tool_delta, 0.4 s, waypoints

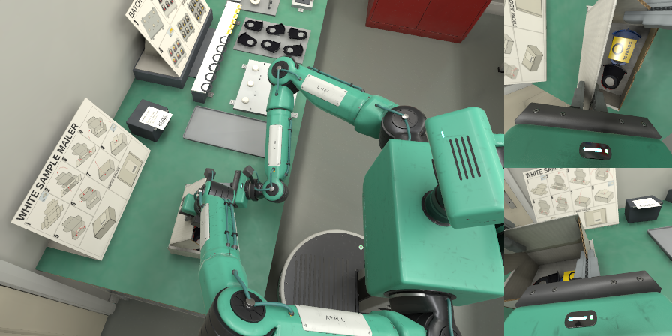R -102 1038 472, -94 28 17, 18 2 98, 2. L -155 994 354, -42 91 6, 89 42 -16, 15. Base. Camera 1143, 2 88 47, 100 -2 0

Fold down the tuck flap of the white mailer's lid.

R501500500500501500498 L500509496468500500521 B500500500
